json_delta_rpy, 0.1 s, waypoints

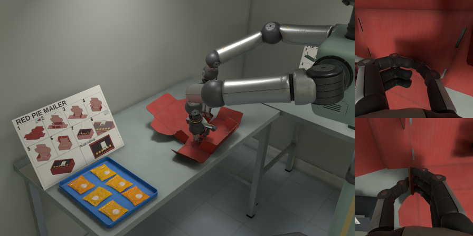R 645 -102 57, 2 0 -100, 0 100 0, 0, tips 0 -12 145, 23 3 146, 0 4 146, -23 4 146. L 588 49 14, 1 -36 -93, 0 93 -36, 0, tips 0 -4 142, 23 -11 108, 0 -11 108, -23 -11 108. Base. Camera -124 1383 1051, 46 -72 -52, -84 -55 2

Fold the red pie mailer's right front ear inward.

{"right": {"position": {"x": -31.6, "y": -1.3, "z": -3.6}, "rotation": {"roll": -0.5, "pitch": -10.2, "yaw": 0.1}, "thumb": {"thumb_x": 0.0, "thumb_y": 13.0, "thumb_z": -6.1}, "index": {"index_x": 0.0, "index_y": -6.8, "index_z": -3.2}, "middle": {"middle_x": 0.0, "middle_y": -5.1, "middle_z": -2.2}, "ring": {"ring_x": 0.0, "ring_y": -7.5, "ring_z": -3.0}}, "left": {"position": {"x": -2.4, "y": 3.5, "z": -19.9}, "rotation": {"roll": 1.6, "pitch": 0.3, "yaw": -0.3}, "grip": 0.22, "thumb": {"thumb_x": 0.0, "thumb_y": 38.4, "thumb_z": 12.0}, "index": {"index_x": 0.0, "index_y": -0.4, "index_z": 0.9}, "middle": {"middle_x": 0.0, "middle_y": -0.5, "middle_z": 0.5}, "ring": {"ring_x": 0.0, "ring_y": -0.4, "ring_z": 0.9}}, "base": {"forward": -0.3, "left": 0.1, "turn_left": 0.0}}
